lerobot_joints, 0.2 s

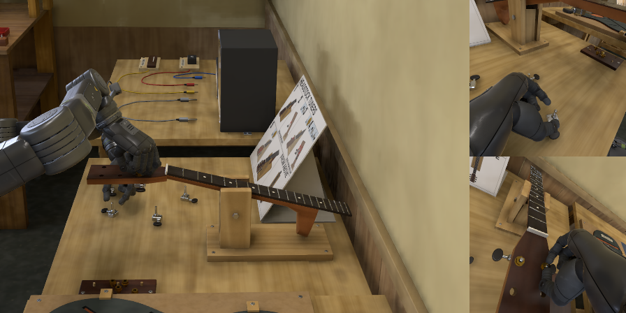R joints 128 10 -99 89 83 -99 107, 534 -11 194, -1 1 -100, 85 -53 -1, 1, tips 17 35 106, 19 57 108, 6 44 66, -10 41 59, -22 40 54. L joints 65 53 -50 84 118 -73 -8, 505 198 45, -46 -52 -72, -74 67 -1, 16, tips 15 -25 124, 15 -69 125, 7 -44 74, -10 -40 66, -21 -39 60. Torso joints 176. Base. Camera 295 -1468 865, 28 88 -39, 96 -30 2
{"right_j1.pos": 127.7, "right_j2.pos": 10.0, "right_j3.pos": -98.5, "right_j4.pos": 89.3, "right_j5.pos": 82.5, "right_j6.pos": -98.7, "right_j7.pos": 106.8, "right_grip.pos": 1, "right_thumb_x.pos": 16.9, "right_thumb_y.pos": 34.9, "right_thumb_z.pos": 106.0, "right_index_x.pos": 18.9, "right_index_y.pos": 57.3, "right_index_z.pos": 107.6, "right_middle_x.pos": 6.4, "right_middle_y.pos": 43.8, "right_middle_z.pos": 66.3, "right_ring_x.pos": -9.6, "right_ring_y.pos": 41.2, "right_ring_z.pos": 59.1, "right_little_x.pos": -21.5, "right_little_y.pos": 40.3, "right_little_z.pos": 53.7, "left_j1.pos": 65.3, "left_j2.pos": 52.9, "left_j3.pos": -49.9, "left_j4.pos": 84.5, "left_j5.pos": 118.1, "left_j6.pos": -72.5, "left_j7.pos": -8.0, "left_grip.pos": 17, "left_thumb_x.pos": 14.7, "left_thumb_y.pos": -25.2, "left_thumb_z.pos": 124.4, "left_index_x.pos": 14.7, "left_index_y.pos": -68.7, "left_index_z.pos": 125.5, "left_middle_x.pos": 6.6, "left_middle_y.pos": -43.8, "left_middle_z.pos": 73.5, "left_ring_x.pos": -9.8, "left_ring_y.pos": -39.8, "left_ring_z.pos": 66.1, "left_little_x.pos": -21.5, "left_little_y.pos": -39.0, "left_little_z.pos": 59.8, "t1.pos": 176.1, "forward.pos": 0.0, "left.pos": 0.0, "turn_left.pos": 0.0}

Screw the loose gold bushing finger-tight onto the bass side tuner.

{"right_j1.pos": 127.7, "right_j2.pos": 8.1, "right_j3.pos": -98.9, "right_j4.pos": 87.3, "right_j5.pos": 83.4, "right_j6.pos": -101.3, "right_j7.pos": 110.5, "right_grip.pos": 0, "right_thumb_x.pos": 18.3, "right_thumb_y.pos": 41.4, "right_thumb_z.pos": 103.0, "right_index_x.pos": 19.9, "right_index_y.pos": 51.3, "right_index_z.pos": 104.6, "right_middle_x.pos": 6.4, "right_middle_y.pos": 43.8, "right_middle_z.pos": 66.3, "right_ring_x.pos": -9.7, "right_ring_y.pos": 41.3, "right_ring_z.pos": 58.9, "right_little_x.pos": -21.4, "right_little_y.pos": 40.2, "right_little_z.pos": 53.3, "left_j1.pos": 65.3, "left_j2.pos": 52.6, "left_j3.pos": -50.0, "left_j4.pos": 84.0, "left_j5.pos": 118.1, "left_j6.pos": -73.1, "left_j7.pos": -8.9, "left_grip.pos": 17, "left_thumb_x.pos": 14.9, "left_thumb_y.pos": -25.2, "left_thumb_z.pos": 124.4, "left_index_x.pos": 14.5, "left_index_y.pos": -68.9, "left_index_z.pos": 125.4, "left_middle_x.pos": 6.6, "left_middle_y.pos": -43.9, "left_middle_z.pos": 73.7, "left_ring_x.pos": -9.8, "left_ring_y.pos": -39.9, "left_ring_z.pos": 65.9, "left_little_x.pos": -21.1, "left_little_y.pos": -39.1, "left_little_z.pos": 59.2, "t1.pos": 176.0, "forward.pos": 0.0, "left.pos": 0.0, "turn_left.pos": 0.0}
